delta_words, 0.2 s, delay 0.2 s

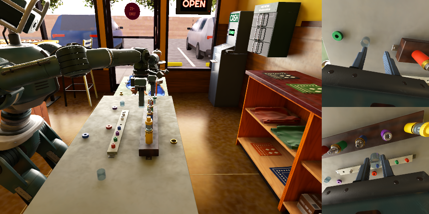R -82 340 843, -1 100 0, 2 0 -100, 27. L -43 417 1193, 0 100 0, -9 0 -100, 42. Base. Camera 506, 1 40 92, 100 -2 0

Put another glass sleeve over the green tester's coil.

R right 35 down 6 away 40 tipright 1 close 6 L right 1 down 26 away 31 ccw 5
